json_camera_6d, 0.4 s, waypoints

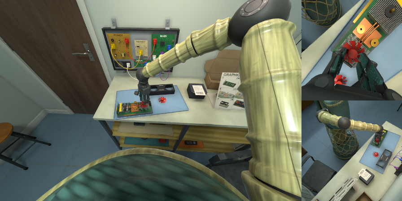R -48 -3 790, 0 68 74, -54 -62 57, 40. Camera 681, 0 -67 -74
{"arm": {"position": [-0.048, -0.003, 0.790], "rotation": [-0.838, 0.402, -0.368, -0.545, -0.617, 0.568], "gripper": 0.040}}

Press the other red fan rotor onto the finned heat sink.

{"arm": {"position": [0.043, -0.052, 0.814], "rotation": [-0.794, 0.445, -0.414, -0.608, -0.581, 0.541], "gripper": 0.048}}
